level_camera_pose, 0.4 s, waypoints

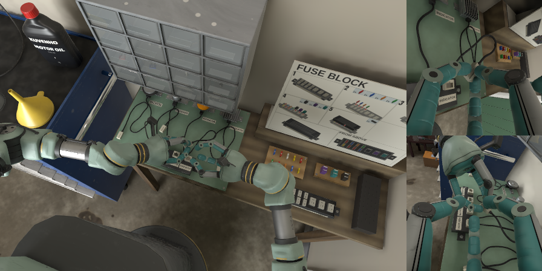R -19 765 259, -86 32 40, 48 24 84, 30, tips 0 -23 147, 20 12 146, -20 11 146. L -62 819 315, 77 53 36, 51 -85 17, 8, tips 0 9 144, 13 -6 145, -12 -5 145. Base. Camera 1721, -1 92 39, 100 1 0
R495691315414532540548524584030t500500500i500500500m500500500 L484705329577553536551415517008t500500500i500500500m500500500 B500500500

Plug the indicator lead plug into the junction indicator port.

R495691315414533540548524584030 L481696323590543497541411479000t500495497i480505489m520504489
